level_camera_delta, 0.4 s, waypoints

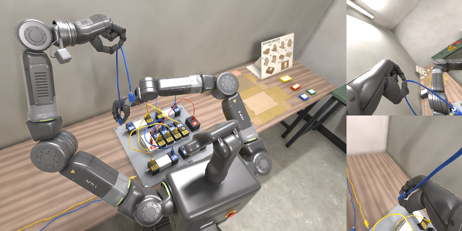R -161 727 573, -11 96 -24, -88 2 48, 8, tips 16 35 124, 24 60 125, 5 57 125, -10 40 59, -21 39 54. L -122 351 558, 53 75 39, -60 66 -45, 0, tips 17 -38 107, 19 -52 109, 7 -45 63, -10 -43 56, -22 -42 51. Base. Camera 1863, 7 76 64, 100 -10 0

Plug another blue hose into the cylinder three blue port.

R500502513500501500492t501520492i497489496m500491496r500501498l500501498 L496503511498497501500t501491495i502509494m500500501r500500500l500500500 B500500500
